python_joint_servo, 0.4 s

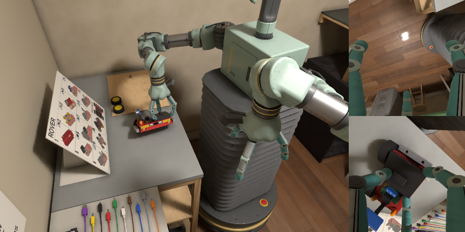R joints 76 39 -76 124 -131 111 141, 405 -117 100, 0 16 -99, 7 98 16, 66, tips 0 -40 147, 37 20 147, -37 20 147. L joints 133 72 -100 120 -117 142 -93, 332 370 313, 0 0 -100, 0 -100 0, 142, tips 0 82 147, 71 -41 147, -71 -41 147. Torso joints 326. Base. Camera 681 668 825, -29 -68 -67, -91 41 -2
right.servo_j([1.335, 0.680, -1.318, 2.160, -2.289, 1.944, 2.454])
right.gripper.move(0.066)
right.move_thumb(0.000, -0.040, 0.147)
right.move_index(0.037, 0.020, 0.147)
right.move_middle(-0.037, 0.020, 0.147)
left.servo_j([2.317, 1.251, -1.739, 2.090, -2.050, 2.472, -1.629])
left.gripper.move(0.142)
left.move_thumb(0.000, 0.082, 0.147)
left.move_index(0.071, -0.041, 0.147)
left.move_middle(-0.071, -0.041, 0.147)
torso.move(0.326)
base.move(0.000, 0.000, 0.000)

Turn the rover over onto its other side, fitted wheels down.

right.servo_j([1.161, 0.929, -1.111, 2.193, -2.099, 1.717, 2.310])
right.gripper.move(0.052)
right.move_thumb(0.000, -0.040, 0.146)
right.move_index(0.021, 0.018, 0.144)
right.move_middle(-0.022, 0.016, 0.143)
left.servo_j([2.316, 1.250, -1.740, 2.088, -2.051, 2.472, -1.631])
